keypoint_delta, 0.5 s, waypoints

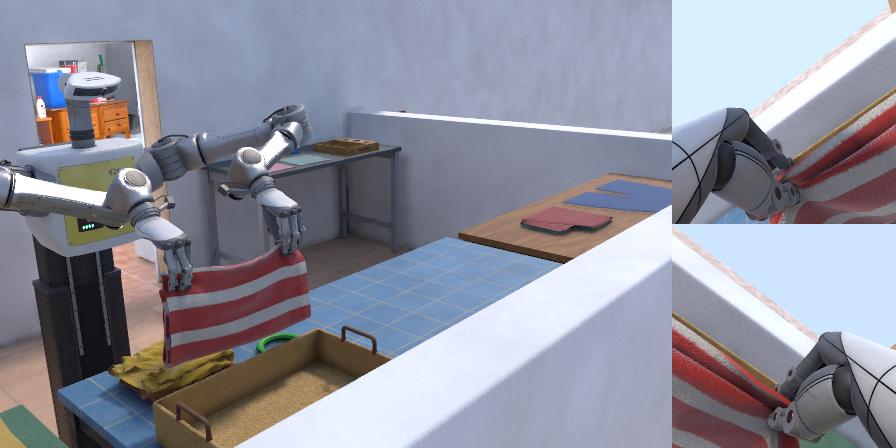R -329 489 1273, 15 98 -15, 69 -21 -69, 2, tips 16 37 136, 25 55 136, 10 56 136, -11 53 132. L -130 488 1477, 15 98 -15, -70 21 68, 0, tips 17 -39 135, 26 -55 136, 9 -56 137, -11 -52 131. Base. Camera 810, -1 28 96, 100 3 0

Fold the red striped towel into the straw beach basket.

R500500501504499496498500502t506544479i493476488m496486493r500499500 L502500500498500502498500502t505460480i494521489m496515492r500500500 B504474500
